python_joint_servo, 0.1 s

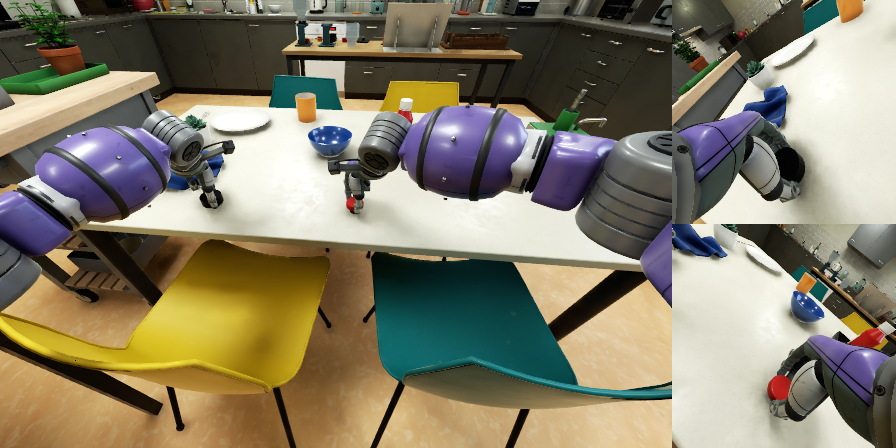R joints 125 23 -97 77 -120 57 -125, 688 -44 28, 0 0 -100, 99 17 0, 34, tips 15 22 124, 24 71 126, 6 72 125, -10 40 65. L joints 108 38 -68 64 42 -71 57, 724 314 17, 0 0 -100, -87 -50 0, 47, tips 15 -14 124, 24 -76 125, 6 -76 125, -10 -40 66. Torso joints 252. Base. Head 0 43. Camera 214 0 399, 73 0 -68, 0 -100 0
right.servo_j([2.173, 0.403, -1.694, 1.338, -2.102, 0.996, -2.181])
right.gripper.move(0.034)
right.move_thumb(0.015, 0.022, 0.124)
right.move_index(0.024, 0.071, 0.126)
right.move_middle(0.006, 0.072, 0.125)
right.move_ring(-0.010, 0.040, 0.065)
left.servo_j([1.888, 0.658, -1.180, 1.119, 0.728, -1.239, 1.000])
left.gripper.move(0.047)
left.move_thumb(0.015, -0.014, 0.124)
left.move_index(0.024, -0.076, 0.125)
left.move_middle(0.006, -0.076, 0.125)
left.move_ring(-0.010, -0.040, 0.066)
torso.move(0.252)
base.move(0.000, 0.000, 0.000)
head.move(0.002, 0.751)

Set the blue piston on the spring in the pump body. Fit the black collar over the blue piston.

right.servo_j([2.181, 0.405, -1.691, 1.342, -2.096, 1.003, -2.184])
right.gripper.move(0.019)
right.move_thumb(0.017, 0.039, 0.120)
right.move_index(0.023, 0.063, 0.124)
right.move_middle(0.006, 0.064, 0.122)
right.move_ring(-0.010, 0.040, 0.062)
left.servo_j([1.894, 0.663, -1.176, 1.128, 0.731, -1.250, 0.998])
left.gripper.move(0.030)
left.move_thumb(0.016, -0.033, 0.121)
left.move_index(0.023, -0.069, 0.124)
left.move_middle(0.006, -0.068, 0.123)
left.move_ring(-0.010, -0.040, 0.063)
